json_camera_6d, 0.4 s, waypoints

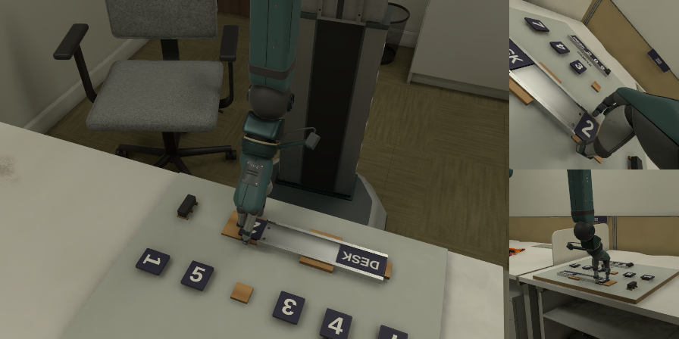R -3 102 823, -2 70 71, -35 66 -67, 35, tips 15 12 124, 15 82 125, 6 44 66. Camera 689, 0 -71 -70
{"arm": {"position": [-0.003, 0.102, 0.823], "rotation": [0.937, 0.264, -0.231, -0.350, 0.659, -0.666], "gripper": 0.035, "thumb": [0.015, 0.012, 0.124], "index": [0.015, 0.082, 0.125], "middle": [0.006, 0.044, 0.066]}}

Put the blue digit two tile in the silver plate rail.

{"arm": {"position": [-0.014, 0.096, 0.816], "rotation": [0.926, 0.284, -0.249, -0.371, 0.559, -0.742], "gripper": 0.048, "thumb": [0.015, 0.004, 0.124], "index": [0.015, 0.089, 0.125], "middle": [0.006, 0.043, 0.074]}}
